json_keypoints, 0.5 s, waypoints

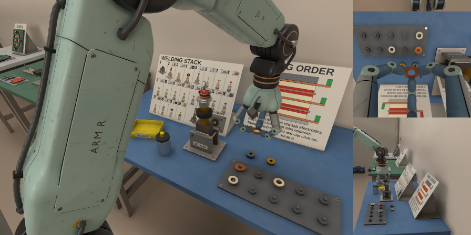R 441 -137 183, -1 0 -100, 50 87 0, 25, tips 0 -22 132, 18 10 132, -17 9 133. Base. Camera -42 -220 559, 66 50 -57, 55 -83 -8
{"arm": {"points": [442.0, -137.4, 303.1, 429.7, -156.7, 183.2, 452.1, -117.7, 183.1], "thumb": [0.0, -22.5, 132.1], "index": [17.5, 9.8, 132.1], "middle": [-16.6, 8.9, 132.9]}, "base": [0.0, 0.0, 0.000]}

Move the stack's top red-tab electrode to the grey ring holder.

{"arm": {"points": [436.4, -163.4, 185.0, 428.1, -176.9, 65.1, 443.2, -150.7, 64.9], "thumb": [0.0, -21.0, 131.3], "index": [16.5, 8.8, 132.1], "middle": [-13.6, 6.5, 131.3]}, "base": [-0.2, -0.2, 0.000]}
